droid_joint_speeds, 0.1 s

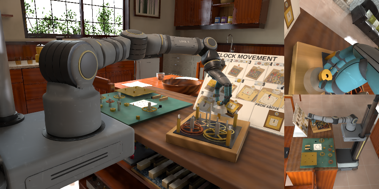R joints -24 80 -77 49 37 88 93, 576 -121 104, 0 1 -100, -41 -91 -1, 20, tips 12 21 105, 20 54 106, 5 54 106. Torso joints 592. Base. Camera -146 -468 323, 66 71 -26, 74 -68 1

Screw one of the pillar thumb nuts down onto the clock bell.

[-0.64, -0.37, 0.07, 1.19, -0.10, -1.24, -1.32, 0.72, 0.000, 0.000, 0.000, 0.002, 0.017, 0.000, 0.000, 0.017, -0.007, 0.000, 0.000, 0.000, 0.00]
